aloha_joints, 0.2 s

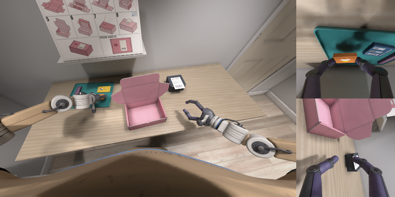R joints 27 68 -91 118 30 -8 71, 368 -225 964, 73 57 -38, 53 -12 84, 36, tips 0 -27 146, 0 26 146. L joints 37 50 -65 98 -22 -53 8, 490 348 891, 65 11 -75, -17 98 0, 50, tips 0 33 146, 0 -33 146. Torso joints 614. Base. Head 0 56. Camera 86 0 1472, 56 0 -83, 0 -100 0
[0.642, 0.878, -1.138, 1.702, -0.383, -0.926, 0.137, 0.40, 0.000, 0.033, 0.146, 0.000, -0.033, 0.146, 0.474, 1.189, -1.593, 2.066, 0.531, -0.141, 1.231, 0.28, 0.000, -0.027, 0.146, 0.000, 0.026, 0.146, 0.614, 0.000, 0.000, 0.000, 0.002, 0.978]

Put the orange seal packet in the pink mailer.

[0.647, 0.884, -1.113, 1.722, -0.433, -0.938, 0.164, 0.28, 0.000, 0.026, 0.144, 0.000, -0.022, 0.144, 0.474, 1.189, -1.593, 2.066, 0.530, -0.142, 1.232, 0.28, 0.000, -0.027, 0.146, 0.000, 0.026, 0.147, 0.614, 0.000, 0.000, 0.000, 0.003, 0.978]
